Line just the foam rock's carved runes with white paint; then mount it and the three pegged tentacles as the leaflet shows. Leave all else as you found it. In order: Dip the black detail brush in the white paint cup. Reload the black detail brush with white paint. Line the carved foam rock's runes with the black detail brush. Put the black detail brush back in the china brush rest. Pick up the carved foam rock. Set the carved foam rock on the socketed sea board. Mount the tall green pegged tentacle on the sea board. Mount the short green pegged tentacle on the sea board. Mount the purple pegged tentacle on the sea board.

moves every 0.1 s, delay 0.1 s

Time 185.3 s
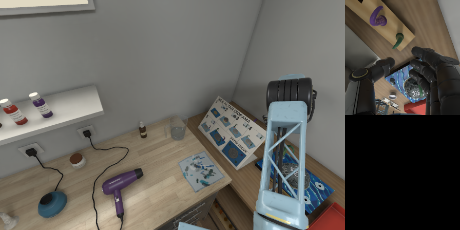C542 R665681429500600496598500481034t500471676i530528678m500528678r470527678e593572351

R498518506
R499508501502500500500
hold
R500499499
hold
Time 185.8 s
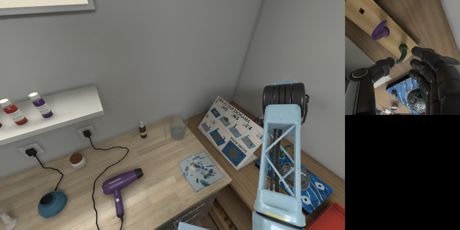C542 R664689434500600500598500481034t500471676i530528678m500528678r470527678e593576353

hold
R501507501
R501515502
R501527502
R500532501
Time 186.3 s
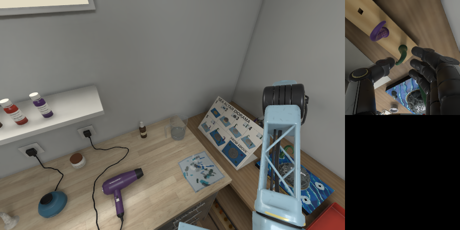C542 R664692434500600500598500481034t500471676i530528678m500528678r470527678e594578353

R500530499
R500523500
R500515500
R500510500
hold
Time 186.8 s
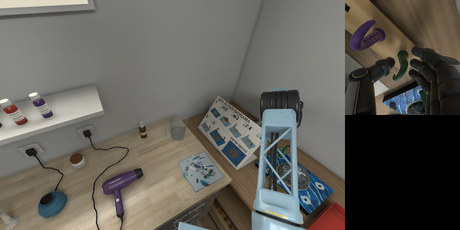C542 R664705434500600500598500481034t500471676i530528678m500528678r470527678e596585356

hold
hold
R500500500
Rt500510500m500493501
Rt500511500m500486496
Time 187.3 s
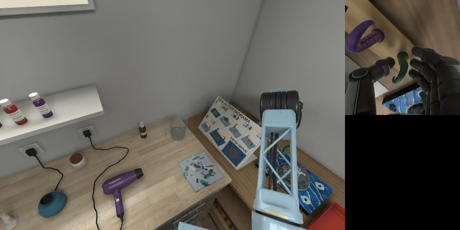C542 R664706434500600500598500481034t500471676i530528678m500528678r470527678e596586356

Rm500486495
Rt500505500m500486495
Rt500504499m500487494
Rt500507499m500487494
Rt500510498
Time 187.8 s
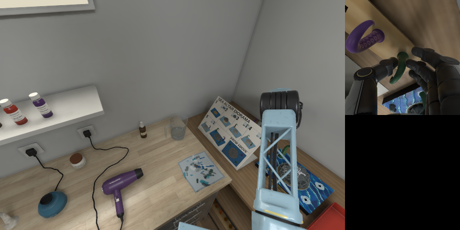C542 R664706435500600500598500481015t500478677i530528678m500516675r470527678e596586356

Rt500513497m500488495
Rt500515496
Rt500516495
hold
hold
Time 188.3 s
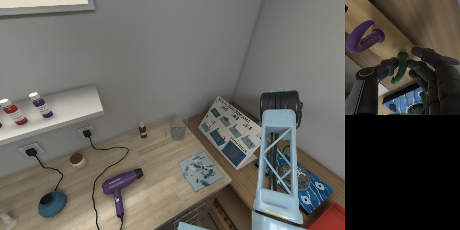C542 R664706435500600500598500481013t500482677i530528678m500518676r470527678e596586356

hold
R500496500
R500490499
R497477497500504500500
R494467493500509500500e485477495
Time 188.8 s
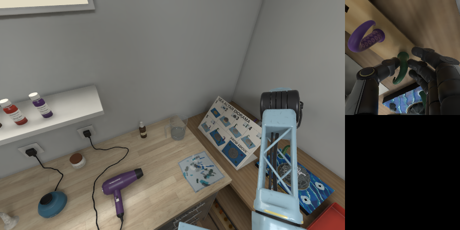C542 R664704434500600500598500481013t500483676i530528678m500520676r470527678e595585356

R489463482500518499500
R486466470499525500500
R489471458499530500500
R494477451499531500500
R496483448499532500500
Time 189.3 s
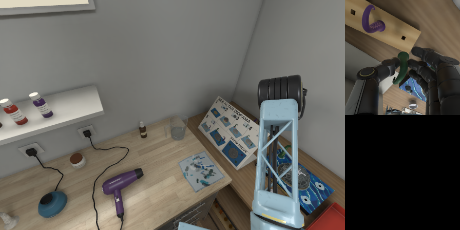C542 R660688423500600500586500449013t500483676i530528678m500520676r470527678e585567350

R498487447499531500500
R500490446499531500500
R501492445499531501500
R502493445499532501500
R503495445499532500500
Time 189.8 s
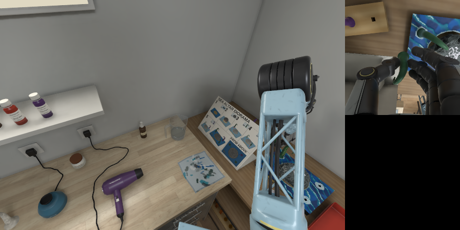C542 R658681396500600501545501411013t500483676i530528678m500520676r470527678e576551341

R504496446498531500500
R505497446498531500500e492490492
R507498446499531500500e494492493
R507499446499531500500
R509500446499531501500
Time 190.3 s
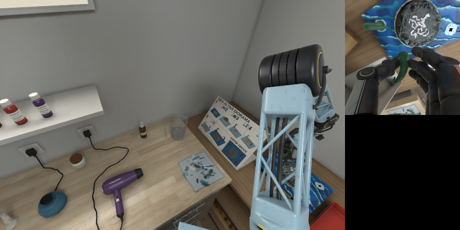C542 R660679368500600501490501400013t500483676i530528678m500520676r470527678e572543335

R510502446499531501500
R512504447499531500500
R514506449499531500500
R518511453499530500500
R521516460499527500500
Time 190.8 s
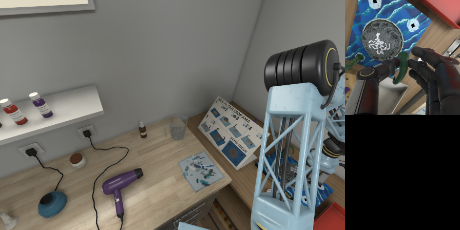C542 R666680340500600501439501421013t500483676i530528678m500520676r470527678e575541332

R517520474499519500500
R510520488499510500500
R504514497499504500500
hold
hold
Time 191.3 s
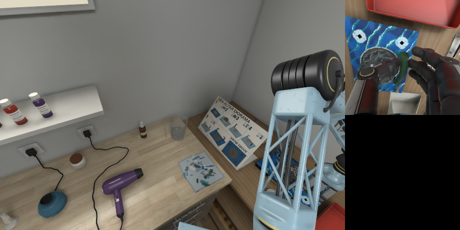C542 R673689328499600500418500442013t500483676i530528678m500520676r470527678e583547336

hold
R502504498501501499500
R505508495501502499500
R508514491501503499500
R510517490502503499500
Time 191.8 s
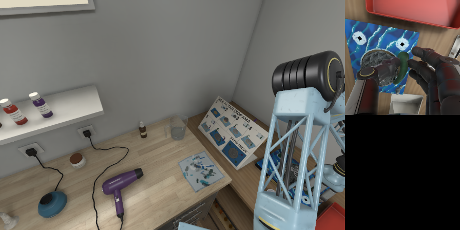C542 R674691327500600500417501444013t500483676i530528678m500520676r470527678e585548336

R507518492502503499500
R505515494501502499500
R502511498500501499500
R501508499
hold
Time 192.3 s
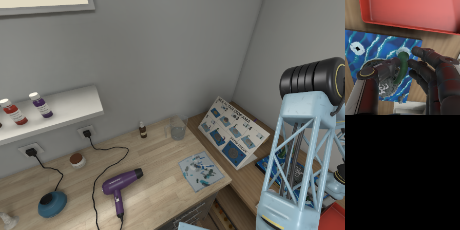C542 R677699324502600502415503447013t500483676i530528678m500520676r470527678e592551337

hold
hold
hold
hold
R499501501e499502502
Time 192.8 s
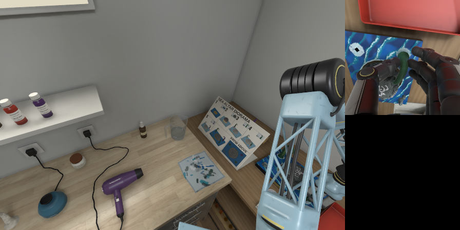C542 R677700324502600502415503448013t500483676i530528678m500520676r470527678e592552337

Re499502502
R499502500
hold
R500502500
hold
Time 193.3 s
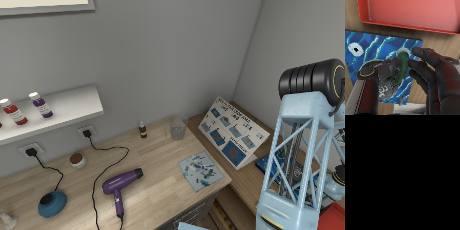C542 R677701324502600502415503448013t500483676i530528678m500520676r470527678e592553338

R500502500
hold
R500502500
hold
R500502500
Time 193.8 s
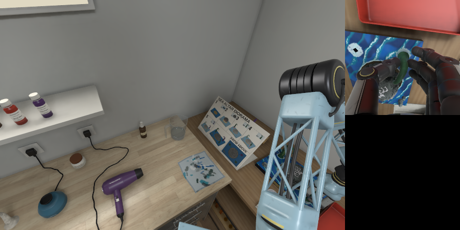C542 R677702324502600502415503448013t500483676i530528678m500520676r470527678e592553338

R500502500
R500503500
R500504500
R500505500
R500504500
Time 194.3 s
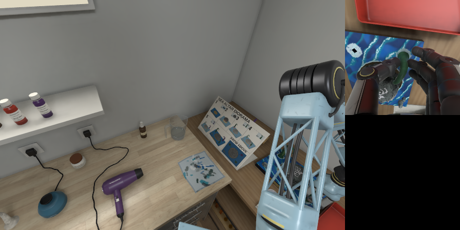C542 R677703324502600502415503448013t500483676i530528678m500520676r470527678e593554338

R500503499
R500503499
hold
R500502500
hold
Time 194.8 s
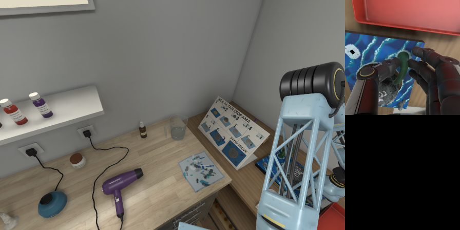C542 R677705324502600502415503448013t500483676i530528678m500520676r470527678e594555339

hold
Rt500498500m500488496
Rt500499500m500496499
Rm500501500
Ri500501500r500501500
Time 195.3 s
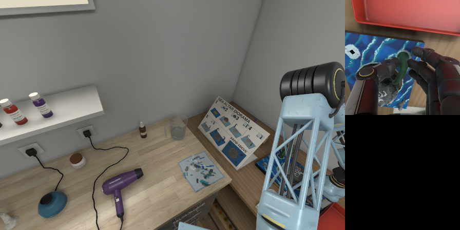C542 R677705324502600502415503448015t500481677i530528678m500519676r470527678e594555339

Rt500501500i500502500m500502500r500502500
Rt500500499
Rt500497500i500504500m500503500r500504500
Rt500492499i500506500m500507501r500506500
Rt500489499i500505500m500508501r500504500
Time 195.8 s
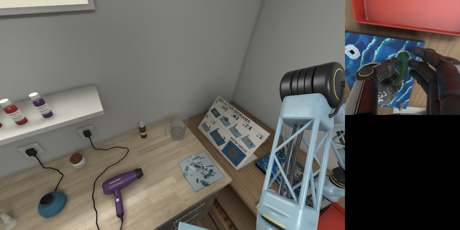C542 R677705324502600502415503448018t500481676i530529678m500522676r470529678e594555339

Ri500502500m500505501
R500498500t500495500i500499500m500502501r500499500
R500488500i500498500m500499501r500498500
R500474501500500501500i500497500r500497500
R499458503499499502500i500497500m500498500r500497500
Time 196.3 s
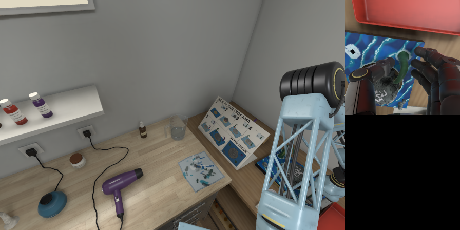C542 R677704324502600502415503448035t500471676i530533678m500529678r470533678e593554338

R498448509499497502500i500497500r500497500e473480492
R495454525499494501500i500497500r500497500
R490468544499490501500i500497500
R488482558499487501500r500498500
R487490564499485500500i500498500
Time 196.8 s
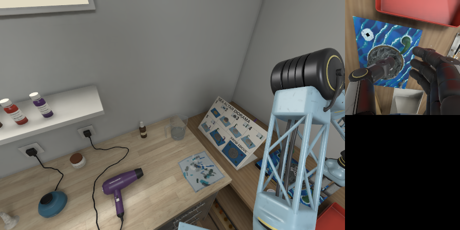C542 R675682334500600501419501441034t500470676i530529678m500528678r470528678e581546336

R486494565500485500500
R485496565500485500500
R486497565500486500500
R486497565501486500500
R486498565501485500500
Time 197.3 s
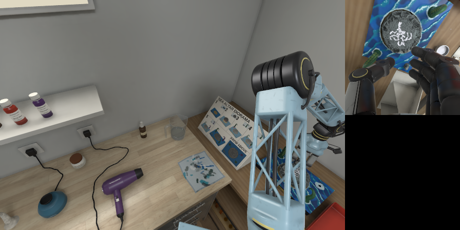C542 R669679364500600500436500423034t500470676i530527678m500528678r470527678e572550341

R486498564501485500500e494518515
R486499565501485500500
R486500565501486500500
R486501565501486500500
R487501565501486500500
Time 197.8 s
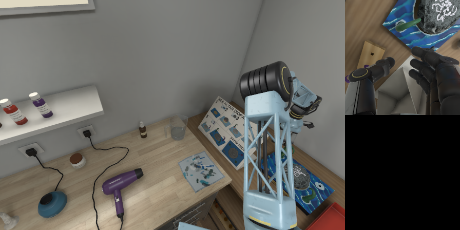C542 R661678401500600499460499408034t500470676i530527678m500528678r470527678e570560349

R486502565501485500500
R487503564501485500500
R487505563501486500500
R488507561501486500500e514540515
R489509550502488500500e513537514
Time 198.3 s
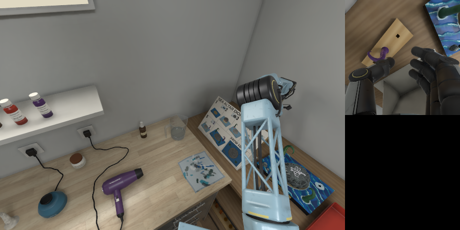C542 R654679434500600499485499401034t500470676i530527678m500528678r470527678e574576358

R492510537502491500500
R497507520
hold
R501500500
hold
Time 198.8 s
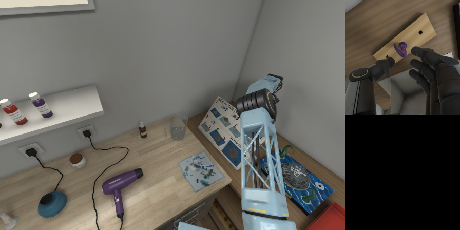C542 R650683451500600499498499400034t500470676i530527678m500528678r470527678e579590362

hold
hold
R501500500
R501500500
hold
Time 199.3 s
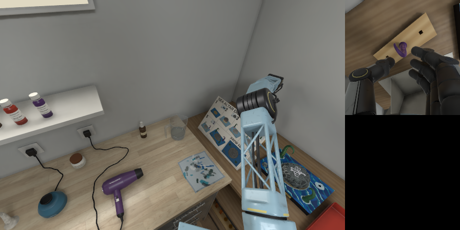C542 R650683451500600500498500400034t500470676i530527678m500528678r470527678e579590362

hold
hold
R501509500
R501519500
R501534499
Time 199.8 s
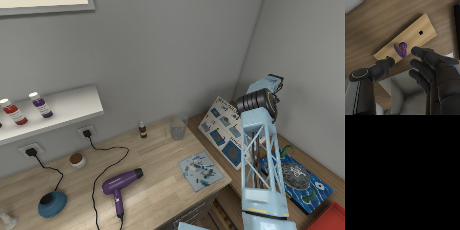C542 R651683451500600500498500400034t500470676i530527678m500528678r470527678e580590362

R500542500
R500542499
R501534500
R500522500
R500513500
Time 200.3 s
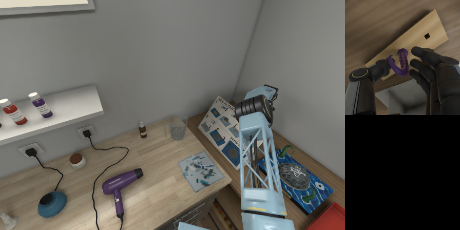C542 R651703450500600500498500400034t500470676i530527678m500528678r470527678e581599365

hold
hold
hold
R500500500
Rt500511500m500492501
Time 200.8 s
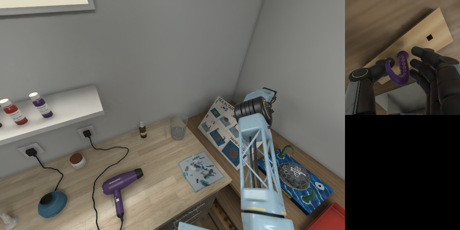C542 R651706450500600500498500400034t500470676i530527678m500528678r470527678e581601365

Rm500486496
Rm500486496
Rm500486495
Rt500506499m500486494
Rt500508498
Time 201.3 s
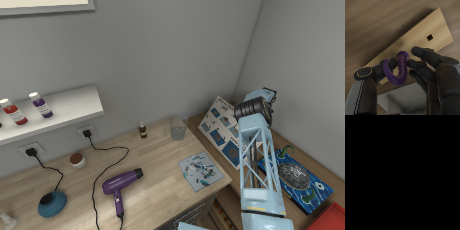C542 R651706451500600500498500400017t500478676i530527678m500519676r470527678e581601365

Rt500511497
Rt500514496
Rt500516495
Rt500517494
hold
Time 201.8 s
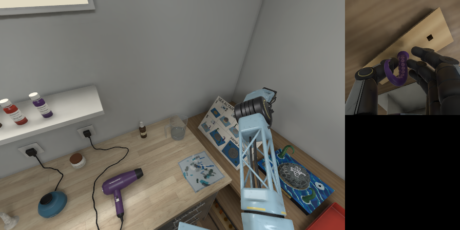C542 R651706451500600500498500400015t500481676i530527678m500519676r470527678e581601365

hold
hold
hold
R499499500
hold
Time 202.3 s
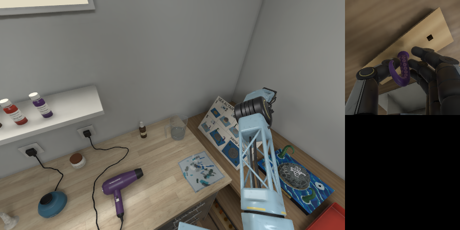C542 R651706451500600500498500400014t500483676i530527678m500521677r470527678e581601365

hold
hold
R500495499
R499488499500499500500
R496474495500496500500
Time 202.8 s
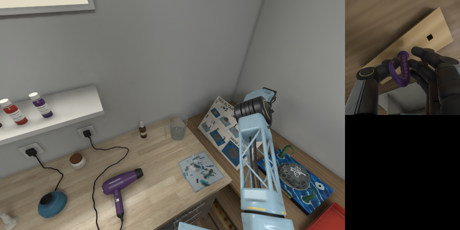C542 R651705450500600500498500400014t500483676i530527678m500521677r470527678e581600365

R492463489500492501500e485470494
R489456476500485501500e475457490
R489458463499480500500
R495463451499477500500
R502469444499475500500
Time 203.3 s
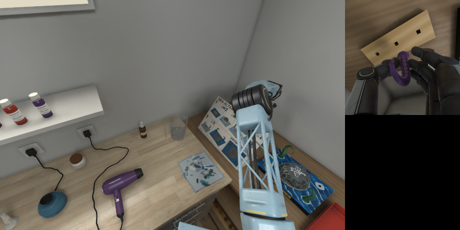C542 R647690444500600501513501401014t500483676i530527678m500521677r470527678e572582361

R511475440499475500500
R515480440499475500500
R520484440499475500500
R523487440499475500500
R525489440499476500500
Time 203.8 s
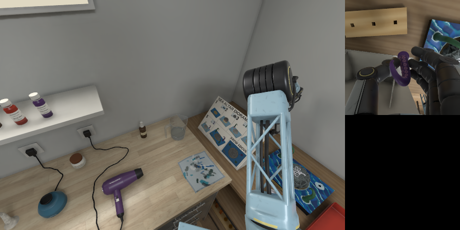C542 R652676412500600501558501419014t500484676i530527678m500521677r470527678e571556346

R526491440499476501500e518473473
R528493442499475501500
R531495443499475500500
R532496444499476500500
R533498444499476500500
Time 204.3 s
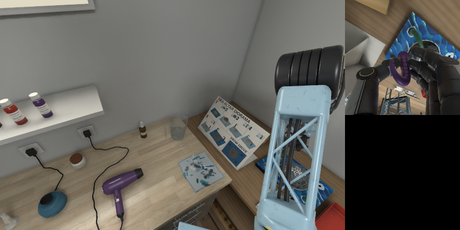C542 R666672382500600501587500452014t500484676i530527678m500521677r470527678e581541331

R535500445500476500500
R537501447500475500500
R539503449500475500500
R541505452500476500500
R545509456499476500500
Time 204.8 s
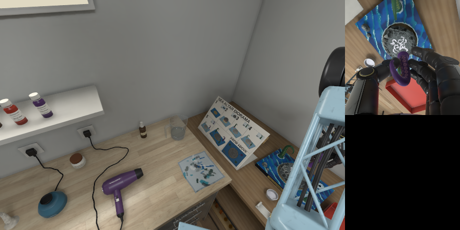C542 R682671356500600500599500489014t500484676i530527678m500521677r470527678e597535317

R548513462499476500500
R547522475500478500500
R541530487500482499500
R526533496500489499500
R510530500
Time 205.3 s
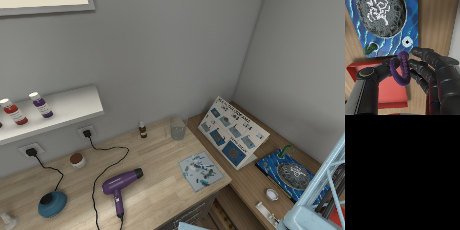C542 R707681337499600499594501533014t500484676i530527678m500521677r470527678e617543311

R501518501501499499500
hold
hold
hold
R498504503500499499500
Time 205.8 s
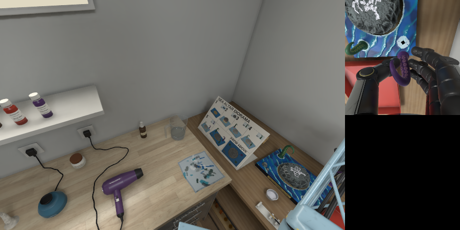C542 R710689337500600500593500537014t500484676i530527678m500521677r470527678e623547312

R496508506500497499500
R494514510500495499500
R494517512501495498500
R494518511501496498500
R496515507501497499500
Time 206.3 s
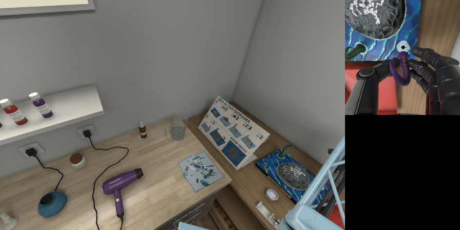C542 R708694340502600500591498542014t500484676i530527678m500521677r470527678e623549314

R498511503e501507507
R499508501e500505505
R499504501e500502502
Re501500500
hold
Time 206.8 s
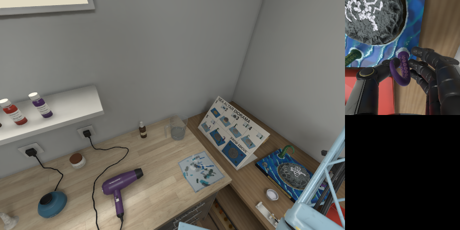C542 R707700343503600501589497545014t500484676i530527678m500521677r470527678e623552316

hold
hold
hold
R499501500
R499502500
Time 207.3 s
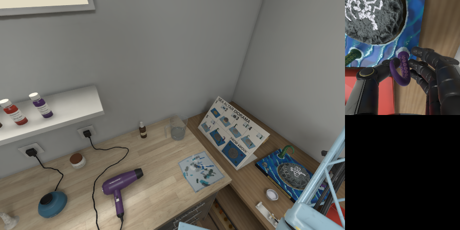C542 R707700342503600501589497545014t500484676i530527678m500521677r470527678e624552316

R499502500
R500502500
R500502500
R500502500
hold
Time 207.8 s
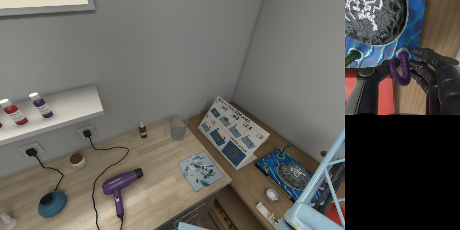C542 R706701342503600501589497545014t500484676i530527678m500521677r470527678e624553317

R500501500
R500502500
R500502500
R500502500
R500504500
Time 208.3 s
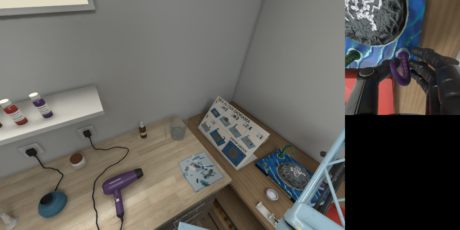C542 R707702342503600501589497545014t500484676i530527678m500522677r470527678e624553317

R500506500
R500505500
R499504500
R499503500
R500503500
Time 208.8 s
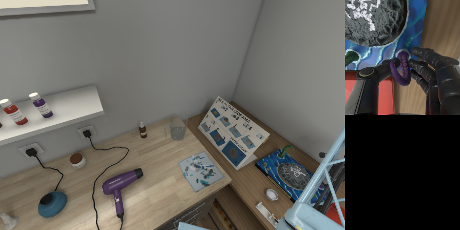C542 R707704342503600501589497545014t500484676i530527678m500522677r470527678e625554317

R500502500
R500502500
hold
hold
Rt500499500m500491497
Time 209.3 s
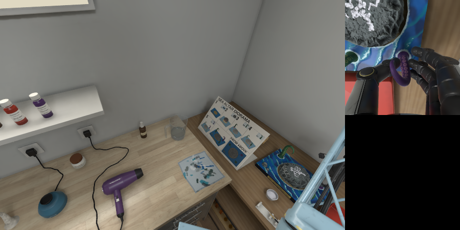C542 R707705342503600501589497545014t500484676i530527678m500522677r470527678e626555317

Rt500501500m500499500
Rt500499500i500501500m500501500r500501500
hold
Ri500502500m500501500r500502500
Rt500499500i500502500m500501500r500502500
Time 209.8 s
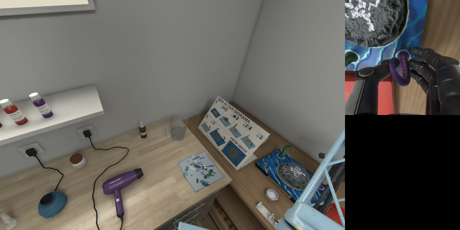C542 R707705342503600501589497545018t500482676i530528678m500523677r470528678e626555317

Rt500495500i500505500m500505500r500505500
Rt500489499i500505500m500508500
Rt500488499i500503500m500506501r500503500
R500499500t500492500i500501500m500503501r500501500
R500494500t500497500i500498500m500499501r500498500
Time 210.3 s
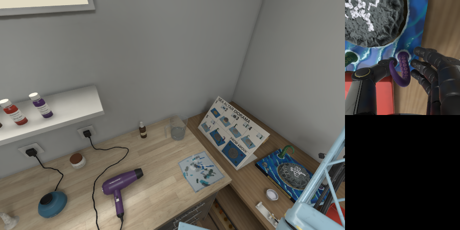C542 R707706342503600501589497545033t500474676i530533678m500530677r470533678e626555317

R500487500m500498500
R499473500i500497500m500497500r500497500
R499462500i500497500r500497500
R500453499i500497500r500497500
R500451499i500497500
